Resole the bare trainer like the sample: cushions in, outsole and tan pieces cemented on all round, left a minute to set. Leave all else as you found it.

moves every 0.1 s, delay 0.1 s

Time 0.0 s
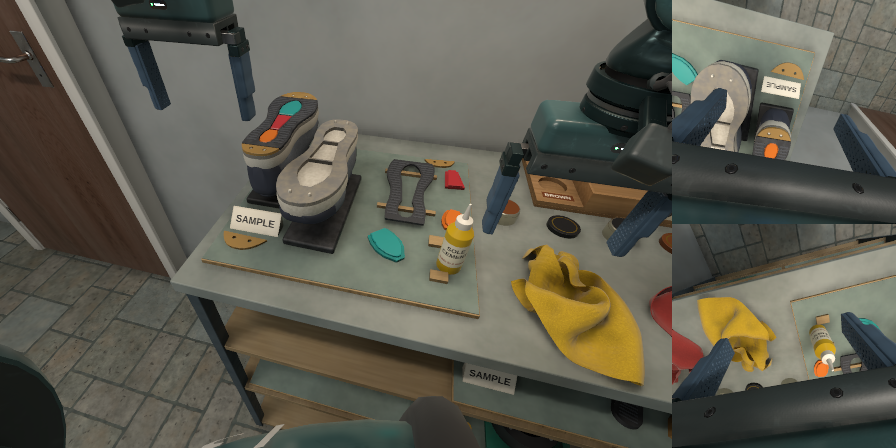C543 R554562309500600500404500527110e614517265 L457546349500600500403500526110e404495296 E515543

hold
B501502501
B503506502
B506512504
B509518507
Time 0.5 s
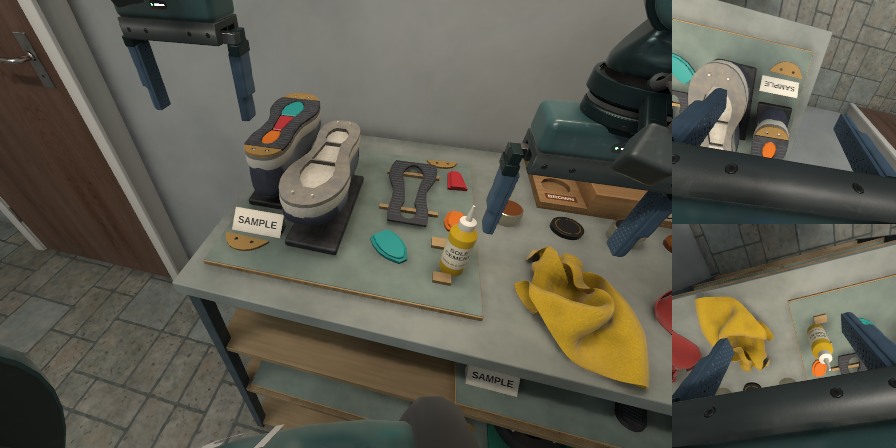C543 R554562310500600500404500527110e614517265 L457546349500600500403500526110e404495297 E515543

B511523509
B513528511
B515531512
B516533513
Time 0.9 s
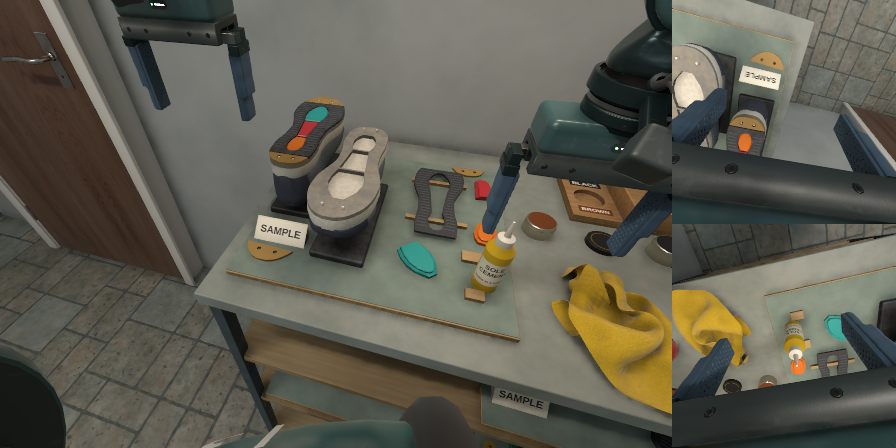C543 R554562309500600500404500527110e614517265 L457546349500600500403500526110e404495296 E515543

B516534513
B516535513
B516534513
B516532512
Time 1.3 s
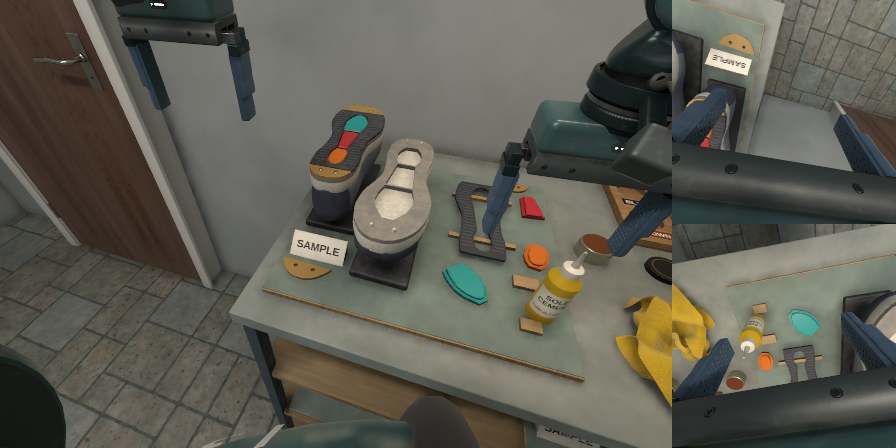C543 R554562309500600500404501527110e614517265 L457546349500600500403500526110e404495296 E515543

B514529511
B512526510
B510522509
B508516506
